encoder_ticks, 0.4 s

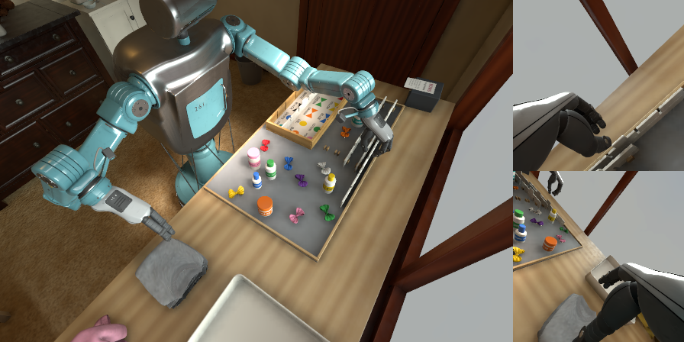R joints 12 64 47 122 81 -102 6, 417 -458 212, 0 0 -100, 99 17 0, 96, tips 15 -12 123, 21 106 124, 4 106 125. L joints 86 3 -30 51 18 -80 21, 763 136 123, -1 0 -100, -100 0 1, 16, tips 15 -31 124, 21 -62 125, 4 -62 125. Torso joints 155. Base. Camera 807 -487 763, -39 44 -81, 81 59 -7
2189,2781,2586,3435,2973,891,2113,96,15,-12,123,21,106,124,4,106,125,3022,2079,1706,2632,2252,1138,2292,16,15,-31,124,21,-62,125,4,-62,125,155,0,0,2048

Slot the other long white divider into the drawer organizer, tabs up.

2188,2781,2586,3435,2973,891,2113,96,15,-12,123,21,106,124,4,106,125,2981,2077,1700,2622,2238,1186,2300,16,15,-31,124,21,-62,125,4,-62,125,155,0,0,2048
